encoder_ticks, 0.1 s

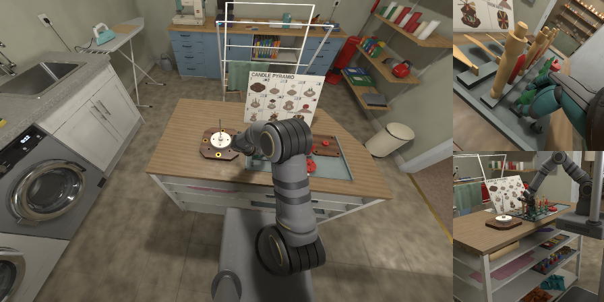R joints -19 38 6 110 120 -52 -20, 480 58 35, 26 2 -97, 9 -100 1, 18, tips 13 24 104, 20 55 105, 5 55 105. Torso joints 586. Base. Camera 12 167 708, 58 6 -81, 11 -99 0
1829,2476,2114,3294,3409,1453,1825,18,13,24,104,20,55,105,5,55,105,586,0,0,2048

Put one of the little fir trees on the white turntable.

1831,2460,2119,3298,3418,1444,1812,3,14,32,102,19,49,104,5,49,103,586,0,0,2048
